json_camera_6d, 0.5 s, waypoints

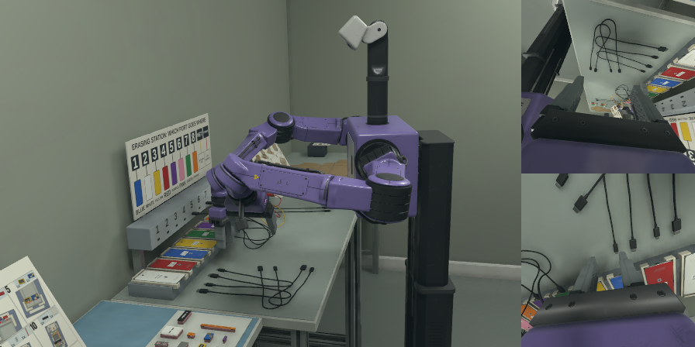R -110 214 1629, 5 97 25, -47 25 -85, 40. L -13 136 1323, 21 65 73, -96 -3 30, 84. Base. Camera 691, -5 -97 -24
{"right": {"position": [-0.110, 0.214, 1.629], "rotation": [0.880, 0.079, -0.469, -0.473, 0.246, -0.846], "gripper": 0.040}, "left": {"position": [-0.013, 0.136, 1.323], "rotation": [-0.212, 0.757, -0.618, -0.955, -0.026, 0.295], "gripper": 0.084}, "base": [0.000, 0.000, 0.000]}

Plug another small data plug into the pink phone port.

{"right": {"position": [-0.121, 0.248, 1.623], "rotation": [0.873, 0.077, -0.481, -0.485, 0.237, -0.842], "gripper": 0.040}, "left": {"position": [-0.012, 0.135, 1.323], "rotation": [-0.212, 0.757, -0.618, -0.955, -0.026, 0.296], "gripper": 0.084}, "base": [0.000, 0.000, 0.000]}
